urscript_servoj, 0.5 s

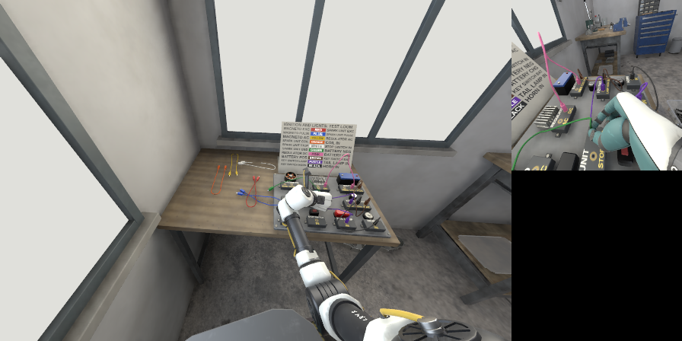R joints 19 8 79 -45 -81 132, 517 -431 77, 62 -33 -71, -46 -89 0, 0, tips 15 38 124, 17 52 124, 6 43 72, -10 40 64, -21 39 57. Torso joints 373. Base. Camera 75 -9 667, 75 -20 -64, -25 -97 1
servoj([0.3300, 0.1458, 1.3856, -0.7779, -1.4067, 2.3121])
rq_move(255)
set_thumb([0.015, 0.038, 0.124])
set_index([0.017, 0.052, 0.124])
set_middle([0.006, 0.043, 0.072])
set_ring([-0.010, 0.040, 0.064])
set_little([-0.021, 0.039, 0.057])
set_torso([0.373])
set_base([0.000, 0.000, 0.0000])

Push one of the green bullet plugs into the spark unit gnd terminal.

servoj([0.3205, 0.1368, 1.3345, -0.7845, -1.3727, 2.3504])
rq_move(254)
set_thumb([0.016, 0.045, 0.122])
set_index([0.018, 0.046, 0.122])
set_middle([0.006, 0.044, 0.066])
set_ring([-0.009, 0.040, 0.058])
set_little([-0.021, 0.040, 0.053])
set_base([0.000, 0.000, -0.0002])
